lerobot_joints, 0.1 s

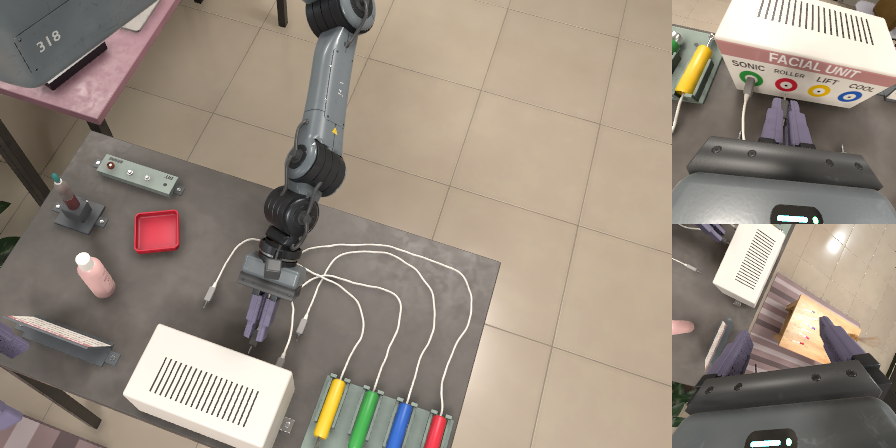R joints 47 115 -53 144 -46 -3 -113, 344 -396 1025, 47 14 -87, 78 -53 34, 94. L joints 36 24 -74 89 -24 -16 -138, 447 -109 766, 27 -75 -60, -94 -34 1, 11. Torso joints 727. Base. Camera 772 -318 1833, -29 37 -88, 77 64 2
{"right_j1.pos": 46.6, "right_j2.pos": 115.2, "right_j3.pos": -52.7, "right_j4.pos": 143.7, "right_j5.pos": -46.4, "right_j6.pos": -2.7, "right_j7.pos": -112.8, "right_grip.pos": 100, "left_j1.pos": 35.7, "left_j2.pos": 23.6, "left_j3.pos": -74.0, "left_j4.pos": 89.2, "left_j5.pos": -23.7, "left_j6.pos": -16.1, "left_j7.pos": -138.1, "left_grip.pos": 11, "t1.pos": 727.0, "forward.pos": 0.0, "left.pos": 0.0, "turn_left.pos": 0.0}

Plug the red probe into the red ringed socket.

{"right_j1.pos": 46.6, "right_j2.pos": 115.2, "right_j3.pos": -52.8, "right_j4.pos": 143.7, "right_j5.pos": -46.4, "right_j6.pos": -2.6, "right_j7.pos": -112.8, "right_grip.pos": 100, "left_j1.pos": 36.1, "left_j2.pos": 22.0, "left_j3.pos": -74.3, "left_j4.pos": 87.6, "left_j5.pos": -23.6, "left_j6.pos": -16.1, "left_j7.pos": -138.2, "left_grip.pos": 0, "t1.pos": 727.0, "forward.pos": 0.0, "left.pos": 0.1, "turn_left.pos": 0.0}
